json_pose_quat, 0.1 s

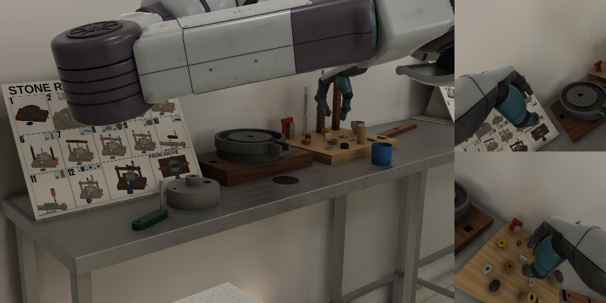R 729 -322 121, 3 0 -100, 100 5 3, 43, tips 22 24 153, 30 88 155, 6 88 155. L 664 189 279, 29 -11 -95, -94 15 -31, 50, tips 21 -23 153, 30 -93 155, 6 -94 154. Base. Camera -373 957 419, 76 -60 -25, -62 -78 0
{"right": {"position": [0.729, -0.322, 0.121], "rotation": [0.009, 0.688, 0.726, 0.009], "gripper": 0.043, "thumb": [0.022, 0.024, 0.153], "index": [0.030, 0.088, 0.155], "middle": [0.006, 0.088, 0.155]}, "left": {"position": [0.664, 0.189, 0.279], "rotation": [0.077, -0.637, 0.754, -0.140], "gripper": 0.050, "thumb": [0.021, -0.023, 0.153], "index": [0.030, -0.093, 0.155], "middle": [0.006, -0.094, 0.154]}, "base": [0.000, 0.000, 0.000]}

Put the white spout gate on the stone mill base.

{"right": {"position": [0.748, -0.325, 0.087], "rotation": [0.013, 0.703, 0.711, 0.013], "gripper": 0.026, "thumb": [0.022, 0.034, 0.153], "index": [0.030, 0.080, 0.155], "middle": [0.006, 0.080, 0.155]}, "left": {"position": [0.656, 0.232, 0.252], "rotation": [0.089, -0.624, 0.758, -0.169], "thumb": [0.021, -0.024, 0.153], "index": [0.030, -0.090, 0.154], "middle": [0.006, -0.092, 0.154]}}
